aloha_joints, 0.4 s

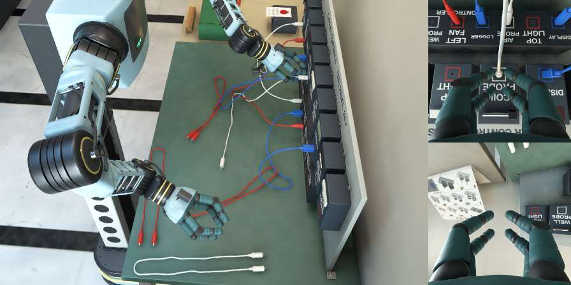R joints -28 103 -45 136 -43 -76 52, 352 -420 227, 87 -31 -38, 34 94 0, 18, tips 19 -17 131, 19 17 131, -19 17 131, -19 -17 131. L joints 52 47 -84 110 -2 -62 -3, 571 160 219, 85 -1 -53, 1 100 0, 13, tips 19 15 131, 19 -14 131, -19 -14 131, -19 14 131. Torso joints 901. Base. Camera 385 -908 1112, -5 64 -76, 100 8 0
[0.912, 0.826, -1.474, 1.916, -0.029, -1.077, -0.057, 0.11, 0.019, 0.015, 0.131, 0.019, -0.014, 0.131, -0.019, -0.014, 0.131, -0.019, 0.014, 0.131, -0.483, 1.798, -0.785, 2.375, -0.755, -1.334, 0.902, 0.16, 0.019, -0.017, 0.131, 0.019, 0.017, 0.131, -0.019, 0.017, 0.131, -0.019, -0.017, 0.131, 0.901, 0.000, 0.000, 0.000]

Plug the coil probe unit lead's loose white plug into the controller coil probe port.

[0.902, 0.883, -1.468, 2.057, -0.039, -1.167, -0.052, 0.12, 0.019, 0.014, 0.131, 0.019, -0.014, 0.131, -0.019, -0.014, 0.131, -0.019, 0.014, 0.131, -0.483, 1.799, -0.786, 2.375, -0.757, -1.336, 0.903, 0.16, 0.019, -0.017, 0.131, 0.019, 0.017, 0.131, -0.019, 0.017, 0.131, -0.019, -0.017, 0.131, 0.901, 0.000, 0.000, 0.000]
